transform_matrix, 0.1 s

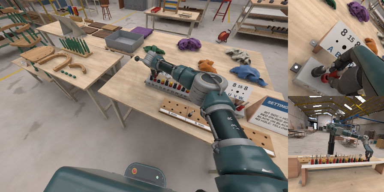R 721 61 104, 0 -7 -100, 97 -26 2, 10, tips 16 33 124, 24 56 126, 5 60 125, -10 43 56, -22 42 51. Base. Camera 129 16 614, 59 13 -79, 22 -98 0
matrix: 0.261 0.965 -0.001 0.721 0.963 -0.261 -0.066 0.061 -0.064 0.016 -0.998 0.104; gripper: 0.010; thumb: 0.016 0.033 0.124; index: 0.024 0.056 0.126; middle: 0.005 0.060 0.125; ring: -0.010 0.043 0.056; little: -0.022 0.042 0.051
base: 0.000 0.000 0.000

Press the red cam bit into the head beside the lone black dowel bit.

matrix: 0.261 0.965 0.002 0.720 0.963 -0.261 -0.068 0.061 -0.065 0.020 -0.998 0.099; gripper: 0.000; thumb: 0.018 0.058 0.114; index: 0.021 0.045 0.121; middle: 0.005 0.045 0.118
